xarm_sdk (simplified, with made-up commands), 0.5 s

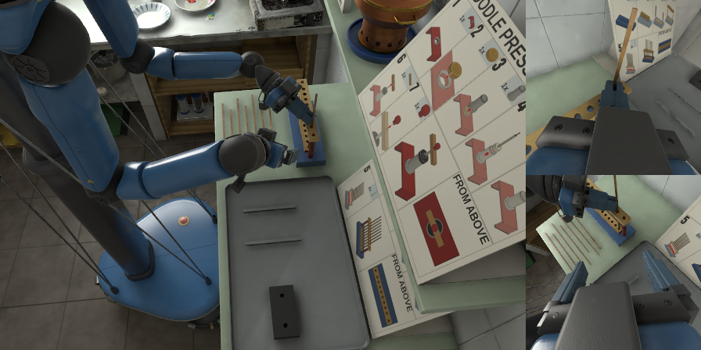R 425 -171 237, 46 54 -70, 77 -64 1, 94. L 556 -35 159, 56 -75 -34, -80 -60 0, 4. Base. Camera 278 -732 978, 11 55 -83, 97 -23 -2
right.set_servo_cartesian([424.9, -171.1, 236.6, 179.5, -45.3, 50.5])
right.set_gripper_position(848)
left.set_servo_cartesian([556.1, -34.9, 158.8, 179.4, -70.1, -52.6])
left.set_gripper_position(34)
base.move(0.0, 0.0, 0.0)

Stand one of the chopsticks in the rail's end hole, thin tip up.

left.set_servo_cartesian([556.2, -34.9, 156.5, 179.6, -70.0, -52.6])
left.set_gripper_position(124)
base.move(0.0, -0.1, 0.0)
